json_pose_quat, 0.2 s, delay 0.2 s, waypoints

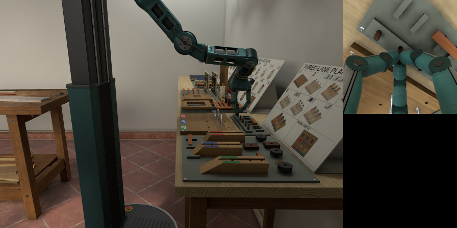R 523 129 48, 0 0 -100, 35 -94 0, 3, tips 0 -10 152, 7 4 152, -10 6 152. Base. Camera 449 -965 321, -21 94 -26, 98 21 -1
{"arm": {"position": [0.523, 0.129, 0.048], "rotation": [0.000, -0.984, -0.176, 0.000], "gripper": 0.003, "thumb": [0.000, -0.010, 0.152], "index": [0.007, 0.004, 0.152], "middle": [-0.010, 0.006, 0.152]}, "base": [0.000, 0.000, 0.000]}

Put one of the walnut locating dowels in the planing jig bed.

{"arm": {"position": [0.466, 0.132, 0.063], "rotation": [0.000, -0.985, -0.170, -0.001], "gripper": 0.000, "thumb": [0.000, -0.001, 0.147], "index": [-0.006, -0.003, 0.144], "middle": [0.004, -0.002, 0.144]}}
